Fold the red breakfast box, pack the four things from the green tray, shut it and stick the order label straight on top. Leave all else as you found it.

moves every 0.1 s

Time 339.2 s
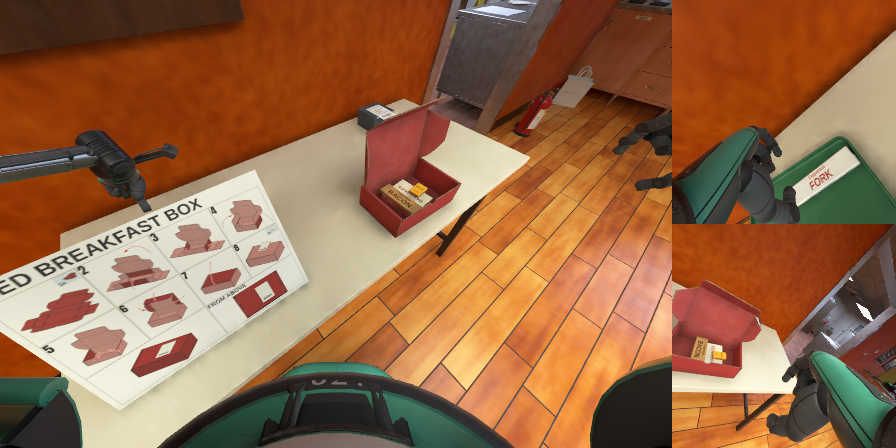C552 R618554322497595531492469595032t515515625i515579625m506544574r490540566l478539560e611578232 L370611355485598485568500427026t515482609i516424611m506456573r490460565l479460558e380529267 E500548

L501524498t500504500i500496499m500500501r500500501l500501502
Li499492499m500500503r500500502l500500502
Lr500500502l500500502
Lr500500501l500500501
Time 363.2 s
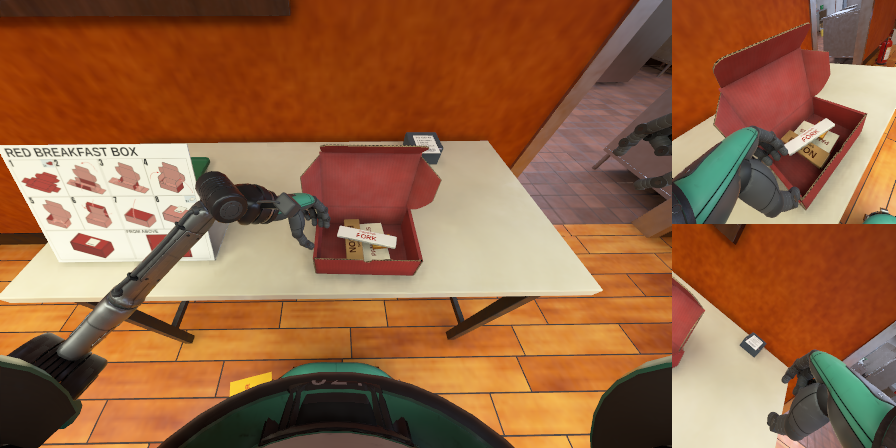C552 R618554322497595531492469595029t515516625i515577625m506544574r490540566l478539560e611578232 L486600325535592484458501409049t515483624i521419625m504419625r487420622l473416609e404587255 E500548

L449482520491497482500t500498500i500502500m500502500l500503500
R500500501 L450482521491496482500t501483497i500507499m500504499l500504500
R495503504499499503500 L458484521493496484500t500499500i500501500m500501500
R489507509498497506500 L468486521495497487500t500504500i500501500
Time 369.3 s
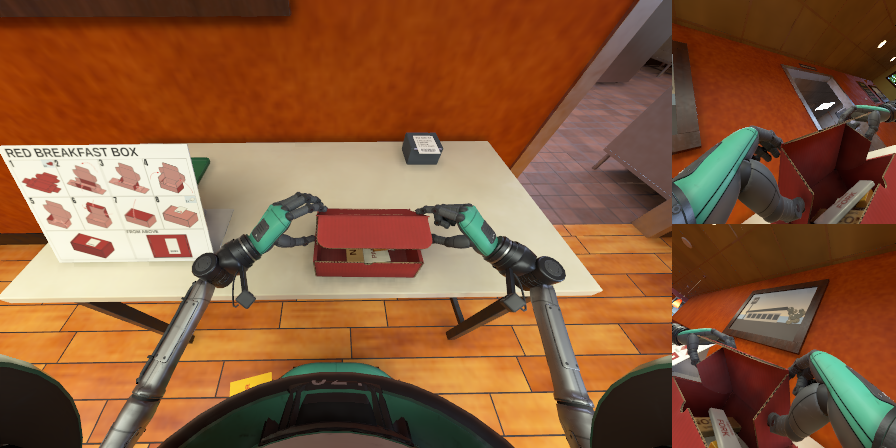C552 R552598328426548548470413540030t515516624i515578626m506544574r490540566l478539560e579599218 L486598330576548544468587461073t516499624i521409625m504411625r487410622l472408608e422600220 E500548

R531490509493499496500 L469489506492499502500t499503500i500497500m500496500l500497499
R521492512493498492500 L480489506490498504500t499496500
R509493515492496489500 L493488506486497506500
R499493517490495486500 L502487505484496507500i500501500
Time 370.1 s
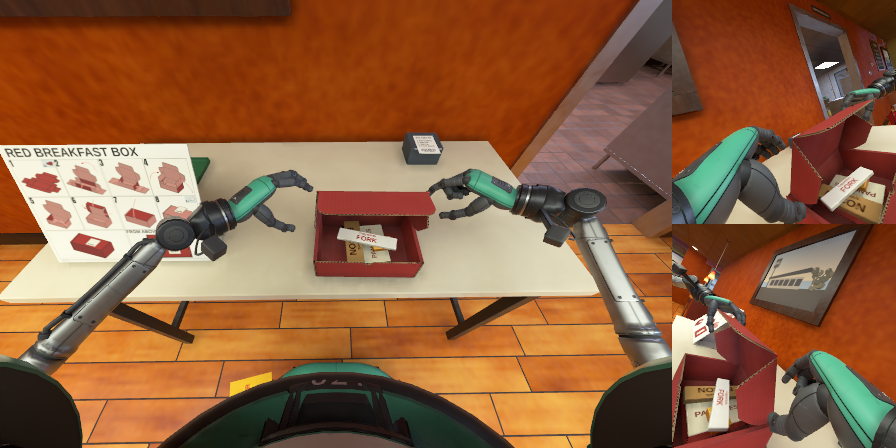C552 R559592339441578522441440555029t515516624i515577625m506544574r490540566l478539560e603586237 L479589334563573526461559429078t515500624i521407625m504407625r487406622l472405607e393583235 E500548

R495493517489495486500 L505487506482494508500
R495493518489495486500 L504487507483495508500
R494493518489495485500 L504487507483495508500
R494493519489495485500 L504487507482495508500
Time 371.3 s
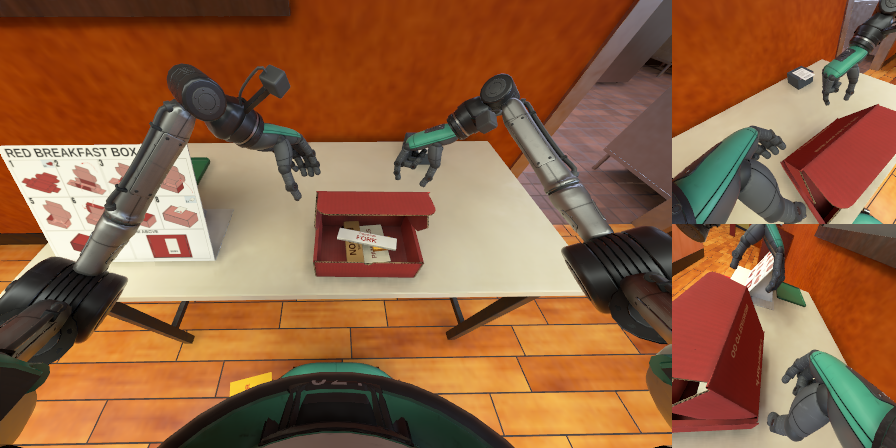C552 R544592360492598480408500538029t515516624i515577625m506544574r490540566l478539560e592565284 L485575339535590473473482405078t515500624i521407625m504407625r487406622l472405607e410574279 E500548

R460522513506482498500 L532503486497494513500
R461522512507482498500 L544509477502494515500
R465525509506483499500 L550512473506494516500
R471529505505486499500 L551513472506494516500e536486524
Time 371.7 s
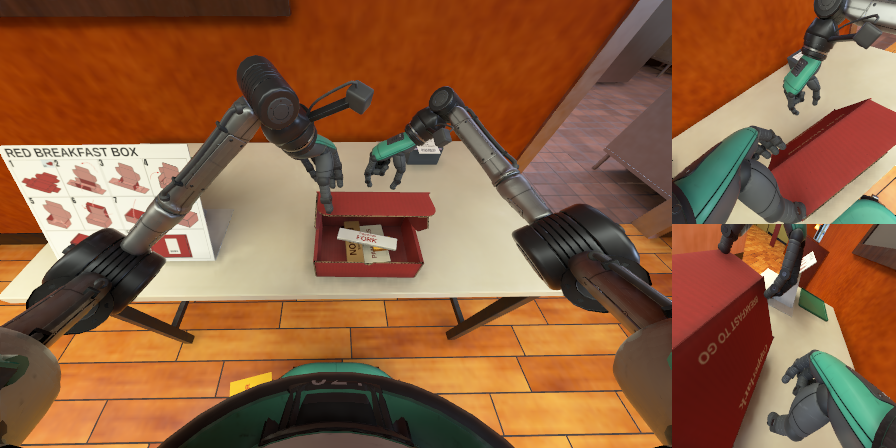C552 R528602365498599487401500513029t515516624i515577625m506544574r490540566l478539560e578564292 L500578332518595476486478403078t515500624i521407625m504407625r487406622l472405607e423572288 E500548

R482538497503492500500 L551514472506494516500e537473528
R493544489 L546513475506494515500t500499501e539467527
R500531490 L530508484504497510500e528477516
R501511495 L512503493501499504500e511491506
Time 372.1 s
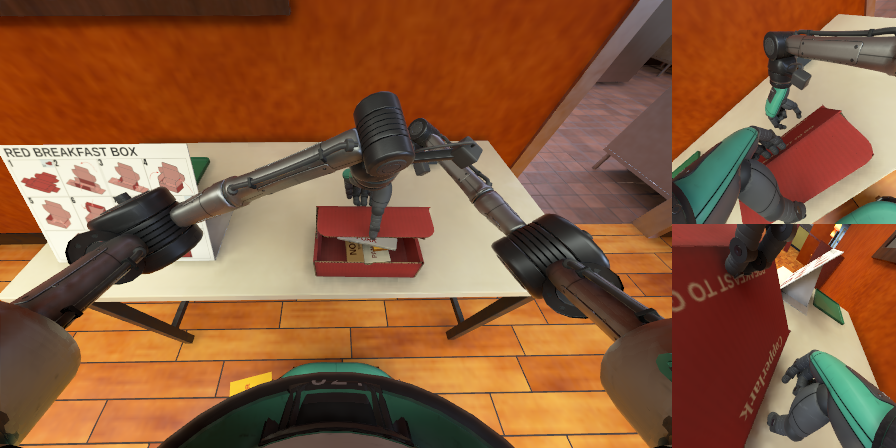C552 R523618362499599489400500506029t515516624i515577625m506544574r490540566l478539560e574569290 L517583323500599484498484401078t515500625i521406625m504406625r487406622l472405607e437561298 E500548

Lm500501500
R499500499 Li500501501
hold
Lm500502500
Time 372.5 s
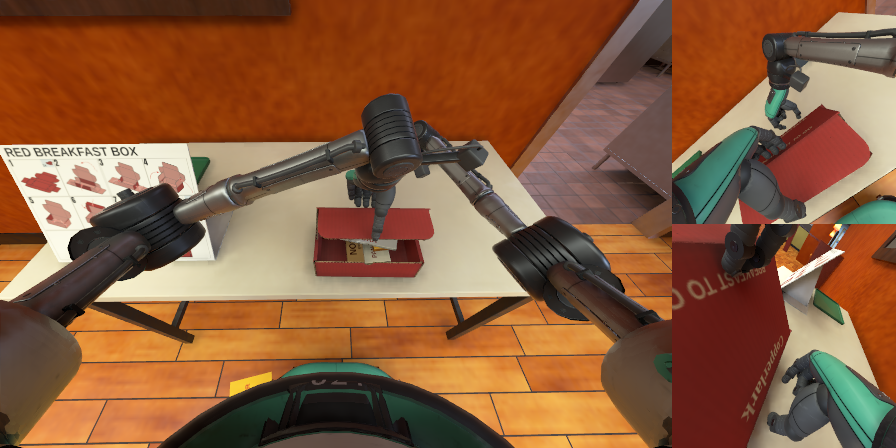C552 R524618362499599490400500506029t515516624i515577625m506544574r490540566l478539560e574570290 L518583322500599484498484401078t515499625i521406626m504406625r487406622l472405607e437560298 E500548

hold
R501499499
Li500502500
hold
R500500500
hold
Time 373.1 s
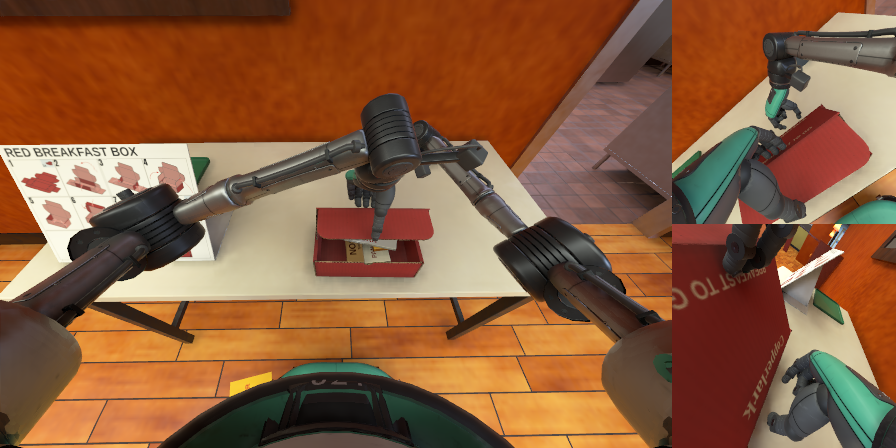C552 R524618362499599489400500506029t515516624i515577625m506544574r490540566l478539560e574570290 L518583322500599484498484401077t515499625i521407626m504407625r487406622l472405607e437560298 E500548

R499502498 L501503504498500500500i500501500e499497501
R498505494 L502507513494500500500e500491503
R497508492 L502511513497499500500e497488504
R496509492500499500500 L502514502507499500500m500499500e491489503
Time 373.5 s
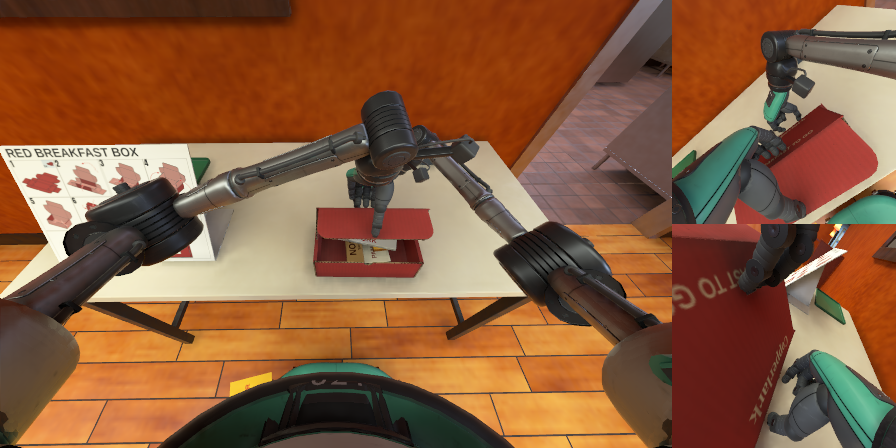C552 R523620360499599490400500506029t515516624i515577625m506544574r490540566l478539560e575571289 L518586326500598480498480402077t515500625i521408626m504408625r487406622l472405607e437558299 E500548

R496508493 L500515493515500500500i500499500e489494501
L499516492518500499500t501499500e490500499
L500517496517500499500t501500500m500501500r500502500l500501500
L500518501515500499500t500495500i500503500r501500500l500499500
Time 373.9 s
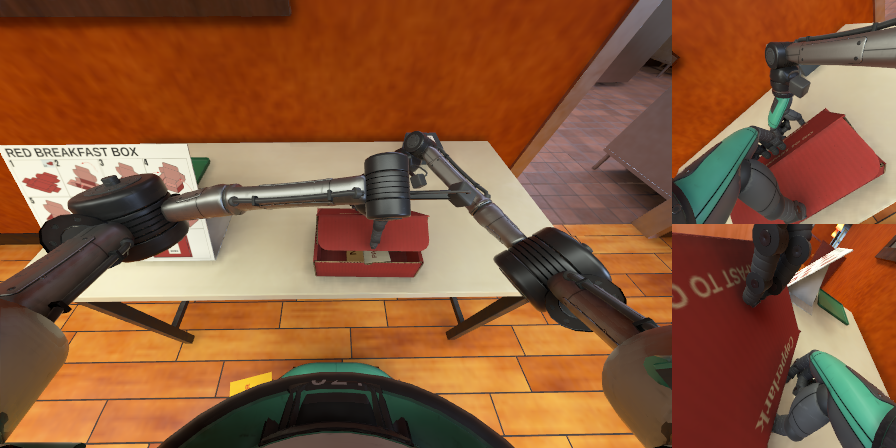C552 R522622358499599490400500505029t515516624i515577625m506544574r490540566l478539560e575573288 L518592325500600503498503400079t515501625i521407626m504407625r487406622l472406607e433557299 E500548

L501517506511500500500t500492501i500504500m500502500
L500516511507500500500t501493501m500502500r500506500l500505502
L500516515501500500500t501493501i500503500m500503500
L500516518495500500500l500506502
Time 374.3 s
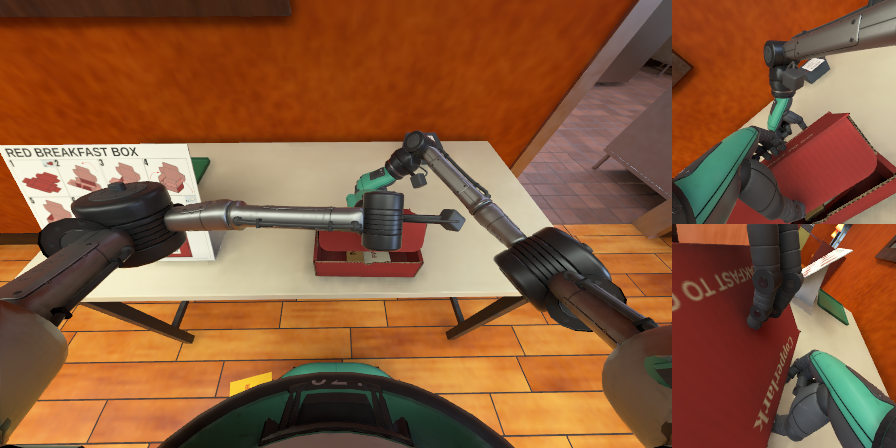C551 R522622358499599490400500505029t515516624i515577625m506544574r490540566l478539560e575573288 L518599329500599513498513401075t514499625i521410625m504409625r488411622l472409609e432559299 E500548

L500515514496499500500t501495500i500501500
L500516504503499500500t501496500m500500501r500501500
L500517494507500500500t501498500i500499500m500499500
L500516490506500499500
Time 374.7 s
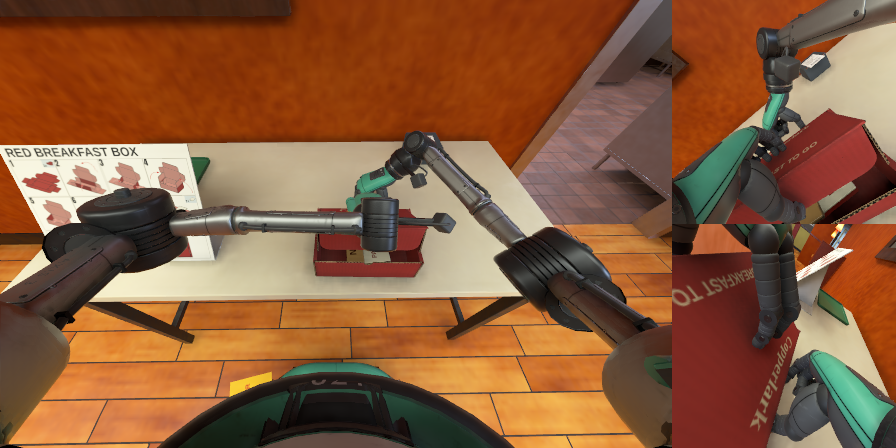C552 R522622358499599490400500505029t515516624i515577625m506544574r490540566l478539560e575573288 L519604331500599516498516401077t514501624i521409625m504408625r487413622l472412609e432561297 E500548

L499514489501500500500t502498500i500499500r500499500e499505498
L499512488493500500500e500503498
L500510490486500501500t500497500r500499500e501503498
L500509492482499501500t499494501i500504501e501503498
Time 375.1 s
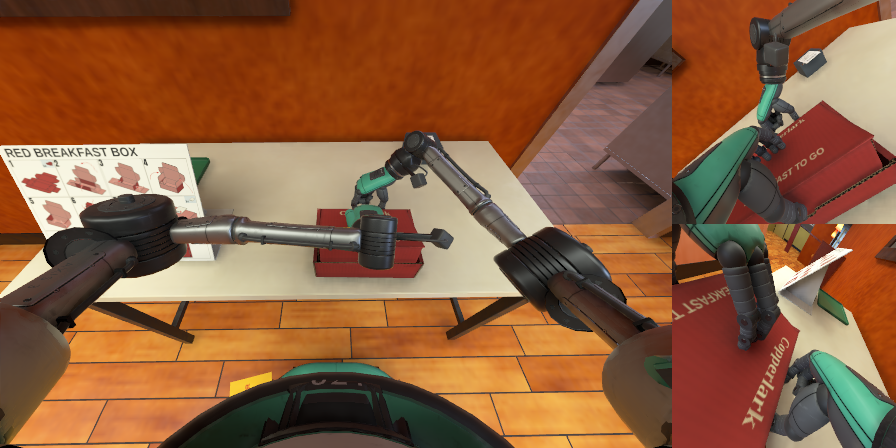C552 R522622358499599489400500505029t515516624i515577625m506544574r490540566l478539560e575573288 L518609327500599511498511401081t516501624i521406625m504404625r487411622l472412609e432563296 E500548

L500507495481500500500r501500500e502502499
L500507498481500500500i500501501m500503501r500496500l500493498
L500506499484500500500t500501500i500498500m500501501
Lt500502500l500495498
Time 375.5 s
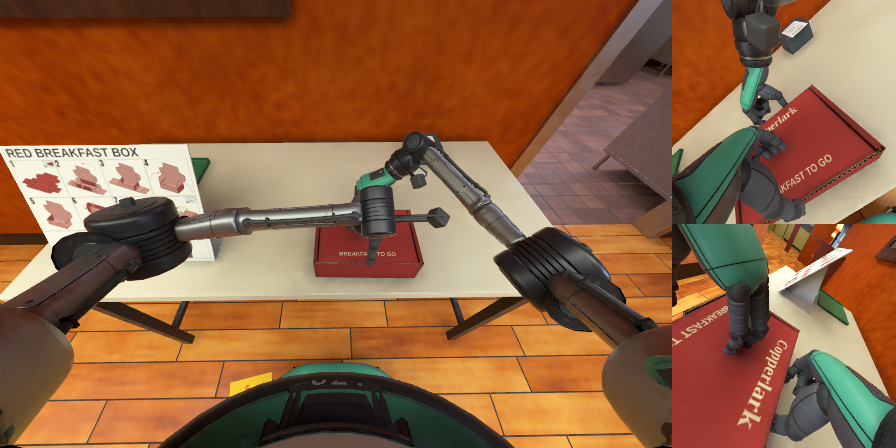C551 R522622358499599490400500505029t515516624i515577625m506544574r490540566l478539560e575573288 L518611325500599486499486401075t515498625i521408626m504406625r488407622l472407608e433563296 E500548

Li500498499
hold
Lm500502501
Ll501501501
hold
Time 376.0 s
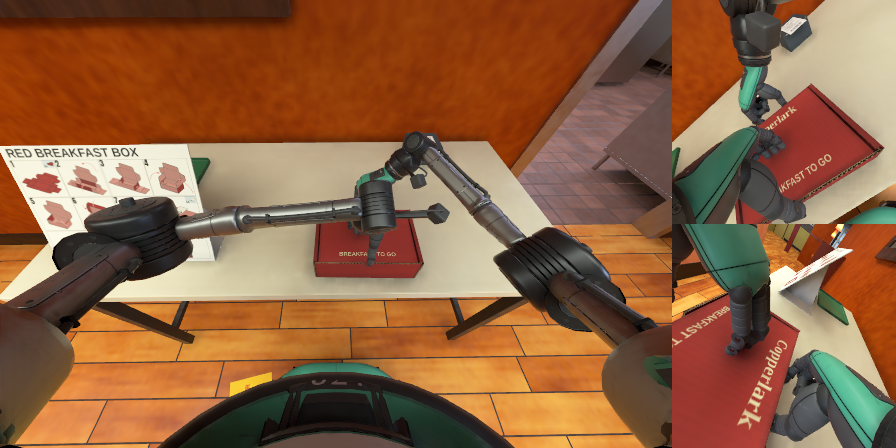C551 R522622358499599489400500505029t515516624i515577625m506544574r490540566l478539560e575573288 L518611325500599485499485401079t515500625i521406625m504405625r487406622l472406607e433563296 E500548

Lm501503501l500501500
R500500501 Ll500499500
hold
hold
hold
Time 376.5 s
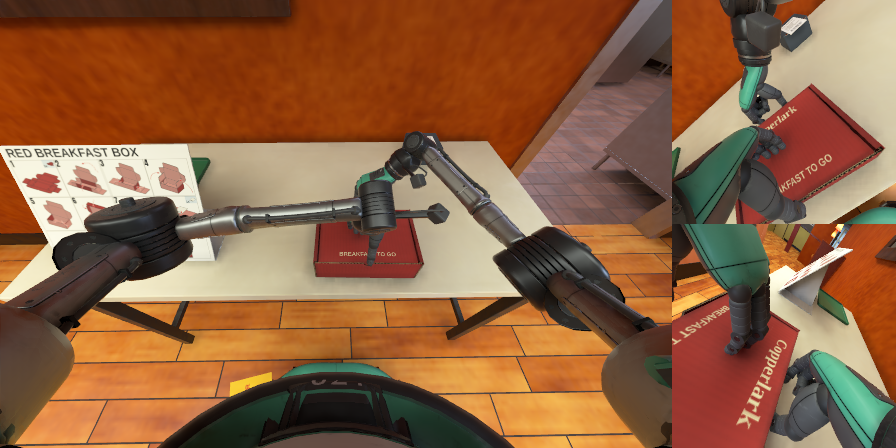C552 R522622359499599489400500505029t515516624i515577625m506544574r490540566l478539560e575573288 L518611325500599485499485401078t515500625i521406625m504406625r487406622l472405607e433563296 E500548

R500499505 L500495491503500500500m500503501
R500497510 L499487484508500500500
R500485510 L499481482511500499500m500501500
R500472506 L499481484510500499500m500499500
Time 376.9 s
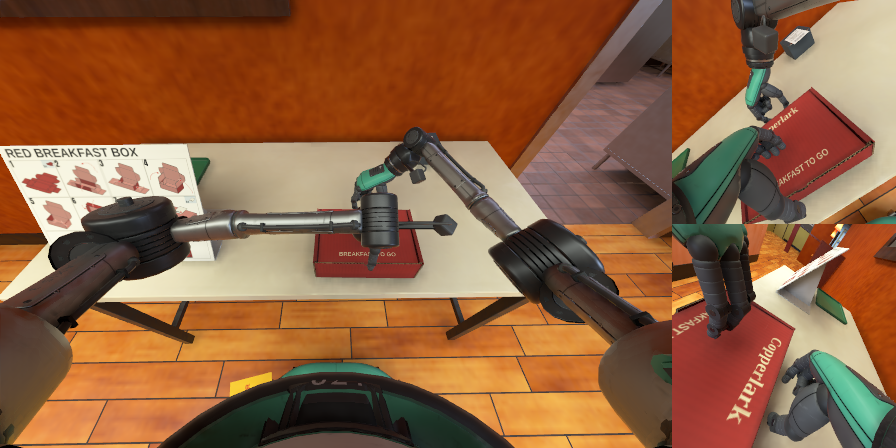C552 R522620361499599489400500505029t515516624i515577625m506544574r490540566l478539560e573570290 L518607320500600494499494400077t515500625i521406625m504409626r487406622l473405607e432563296 E500548

R500464504 L500488489507500500500m500498499
R500466504
R500478503
hold
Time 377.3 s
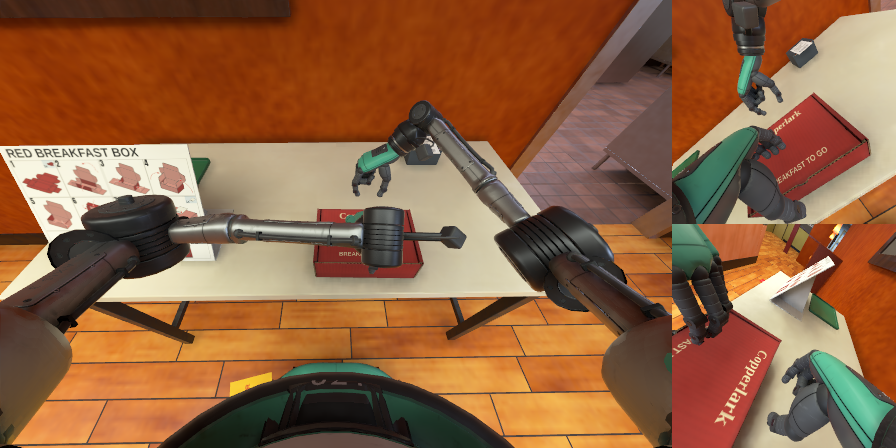C551 R522607363499599490400500505029t515516624i515577625m506544574r490540566l478539560e574566293 L518604317500600501499501400078t515500625i521406625m504407625r487406622l473405607e432563297 E500548

hold
L500499500
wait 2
Rt500499500i500502500m500500501
Rt500493501i501509501m499501512
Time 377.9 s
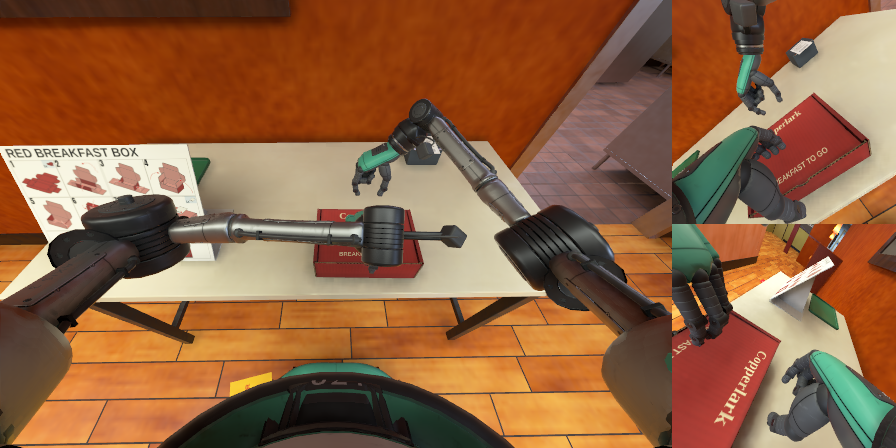C552 R522607363499599489400500505029t515516624i515577625m506544574r490540566l478539560e574566293 L518604318500600500499500400078t515500625i521406625m504407625r487406622l473405607e432563297 E500548

Rt500483501i504515501m498509532
Rt500477500i505523500m499538547
Rt500478498i506520498m500559539
Ri505513498m502546520
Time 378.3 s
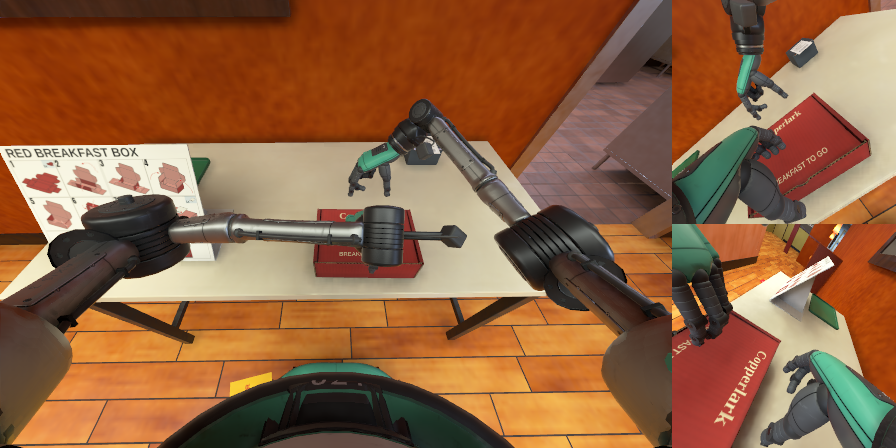C552 R522607363499599489400500505079t515494625i520601626m505575622r490540566l478539560e574566293 L518604318500600500499500400078t515500625i521406625m504407625r487406622l473405607e432563297 E500548

Rm502527502
Rm501512499
hold
hold
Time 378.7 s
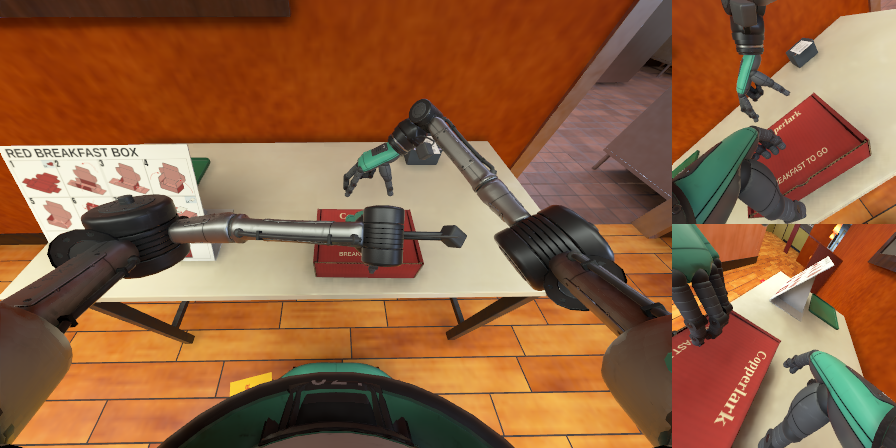C552 R522607363499599489400500505096t515488623i523606624m506605625r490540566l478539560e574566293 L518604318500600500499500400078t515500625i521406625m504407625r487406622l473405607e432563297 E500548

hold
R511494500504506502500t500506501i500498501m500498500 L497490501499504501500i500504500m500502500r500502500
R522489501507512505500t500512501i500492501m500492500 L495481502499509501500t500494499i500509500m500508500r500507500l500505502e489487504
R528487501509515507500t500516501i500489501m500488500e538513476 L493482504499514502500t500489499i500514500m500512500r500512500l500509502e482485503
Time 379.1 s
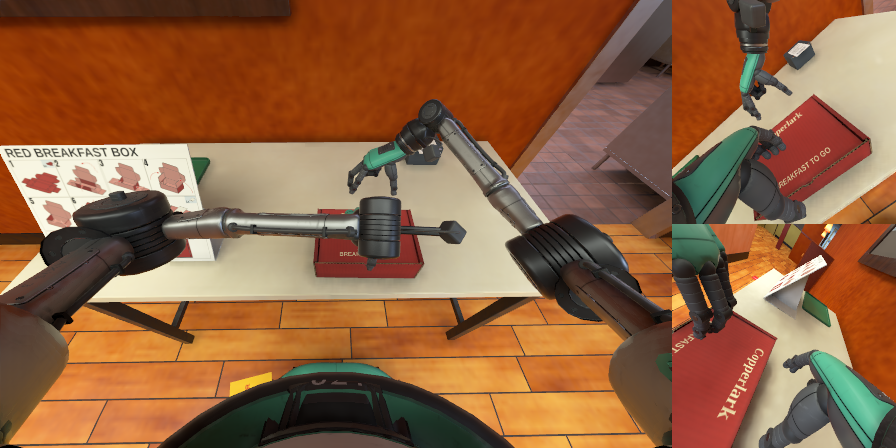C552 R527605364496600495401496513094t515494624i523602625m506604625r490540566l478539560e580569289 L517600318499600500493499400074t515499625i521410625m504409625r487409622l473406607e431560297 E500548

R527487501509515508500t500513500i501488500m500488500 L491491504498517502500t500489500i500514500m500512500r500512500l500510502e479488500
R526487501509515507500t500512500i501489500m500488500 L489496505497518502500t500488500i500513500m500512500r500512500l500511500
R525488502508515507500t500513500i500489500m500488500 L489497505498519502500t500488500i500511500m500512500r500512500l500511500
R524492504508515507500t500516500i500488500m500488500 L489497505498519502500t500490500i500504500m500510500r500507500l500511500
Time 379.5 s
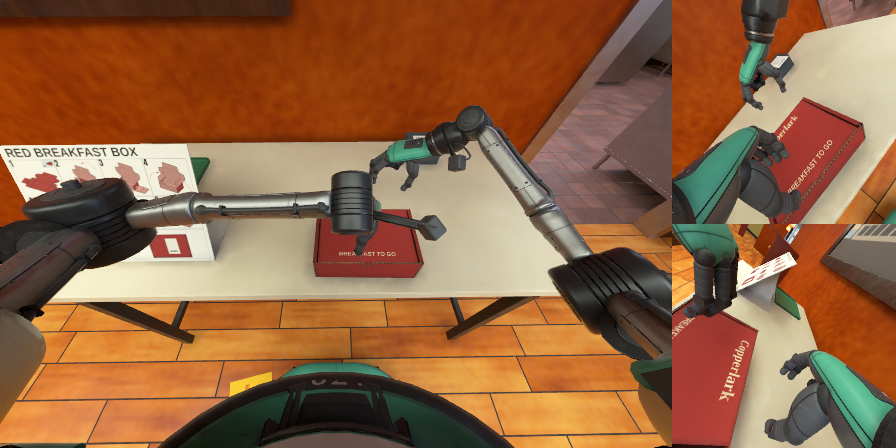C552 R537599365486599510407484533062t515510624i524587626m506588625r490540566l478539560e593573278 L513597320495600497468496405043t515484624i521427625m504425625r487424622l473421609e422556297 E500548

R524496508509515507500t500514500i500489500m500488500 L490496505498519502500t500492500i500504500m500505500r500505500l500505500
R523499511509515507500i500488500m500488500 L490496505498518502500t500498500m500503500r500503500l500504500
R522500512509515507500t500501500i500489500m500489500 L490497505498518502500t500497500
R522501513509515507500t500501500i500494500m500495500 L489497505497518502500t501494499i500503500m500503500
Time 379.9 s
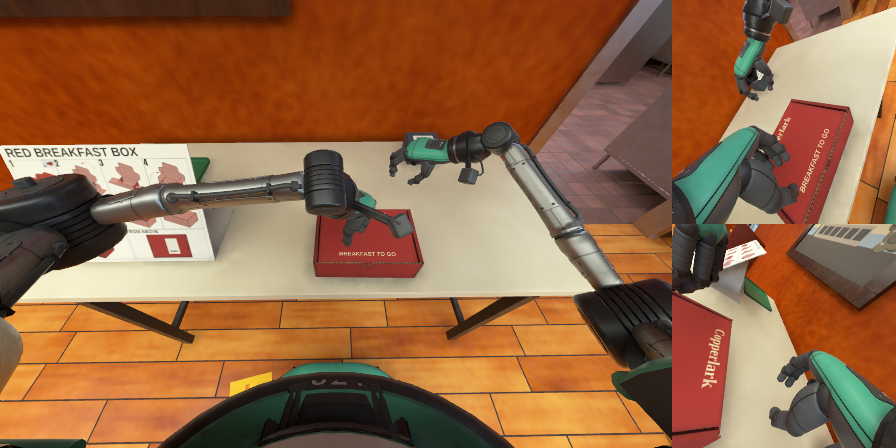C552 R547598370480595526419469550035t515523624i524573626m506573625r490540566l478539560e598576269 L508596322491600496444492418032t515477624i521430625m504431625r487430622l473427609e414553295 E500548

R522501513509515507500t500499500i500499500m500499500 L489496505497519502500t500499500i501500500m499500500
R522501513509515507500t501509498i499496499m500497499r500500499l501500499 L489497505498519502500t500495499i500502500m500501500e487490496
R522501513509515507500t500501500i500499500m500498500r500500501l501500500 L489497505498519502500t500502500i500499500m500499500
R522502513509516507500t500505499i500496499m500496499r500501500 L489497505498518502500
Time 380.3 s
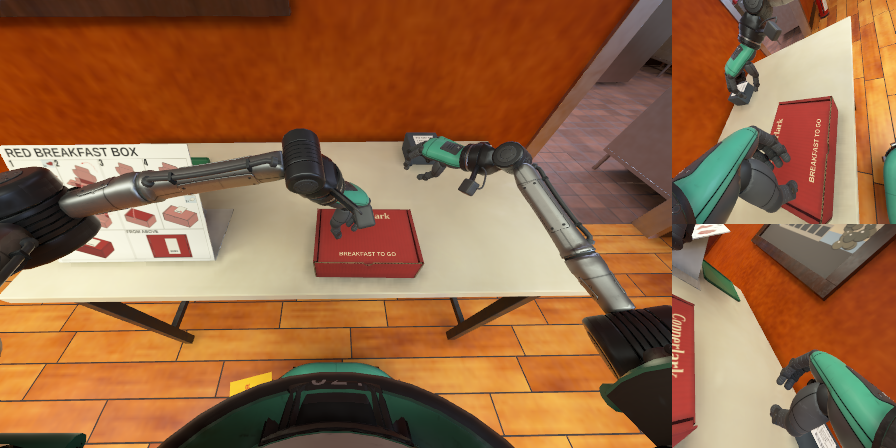C552 R556599376478588542435455561027t515527623i523568625m506569625r490540565l479539559e600580262 L504595324486599496424487436026t515473624i521432625m504432625r487430622l473428609e409549293 E500548

R521502514509516507500t500497501i500501500m500500501r500500501 L490497505498518502500
R521501514509515507500i500501500 L489496505498519502500t500501501
R521501514509515506500 L489496505497519502500
R521502513509515506500 L489497505497518502500
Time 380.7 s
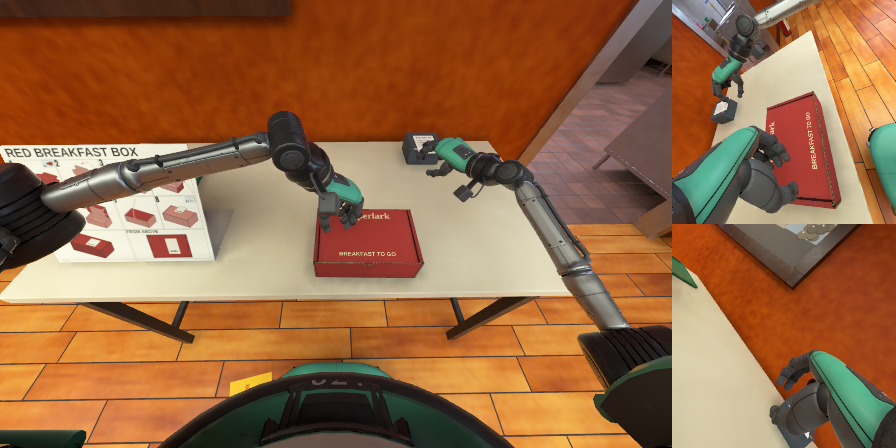C552 R566599382481580557455441567030t515525624i523569625m506569626r490540566l479539560e598584258 L499593326482598497410482459030t515476624i521431625m504431625r487430622l473428609e406547292 E500548

R521502513509516507500 L489497505498518502500
R519506512509516507500 L489497505498519502500
R517512511509515507500 L490497505498519502500
R515518510510515506500 L490497505498519503500
